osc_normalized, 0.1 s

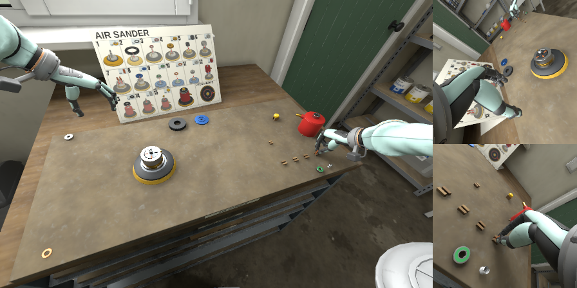R 425 -532 41, 8 0 -100, 100 0 8, 0, tips 13 35 104, 14 46 105, 5 36 59. L 649 100 166, 0 0 -100, -17 99 0, 62, tips 12 -2 105, 20 -76 105, 5 -77 106. Base. Head -21 36. Camera 194 -33 476, 60 -29 -74, -35 -93 8

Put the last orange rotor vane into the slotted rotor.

[0.000, 0.000, 0.000, 0.000, 0.000, 0.000, 1.00, 0.000, 0.000, 0.000, 0.000, -0.007, 0.001, 0.000, 0.000, 0.000, 0.000, 0.000, 0.000, 0.000, 0.000, 0.000, -0.55, 0.000, 0.000, 0.000, 0.000, 0.000, 0.000, 0.000, 0.000, 0.000, 0.000, 0.000, 0.000, 0.000, 0.000]
